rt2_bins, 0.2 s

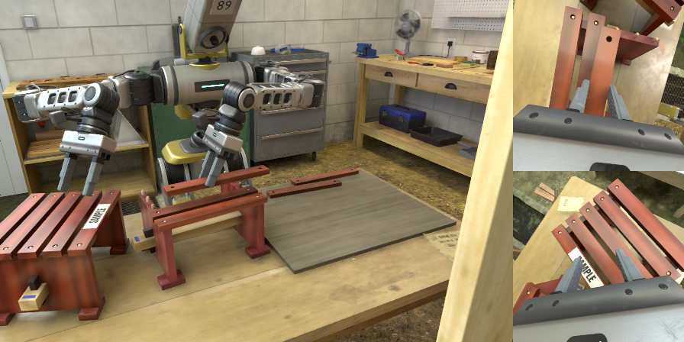R 455 -426 227, 40 -41 -82, -71 -71 0, 60. L 483 -138 207, 4 -44 -90, -100 -8 0, 33. Base. Camera 1318 -362 580, -85 36 -38, 39 92 -2

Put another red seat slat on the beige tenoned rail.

0 128 128 128 128 128 128 117 118 102 124 129 129 131 255 128 128 128
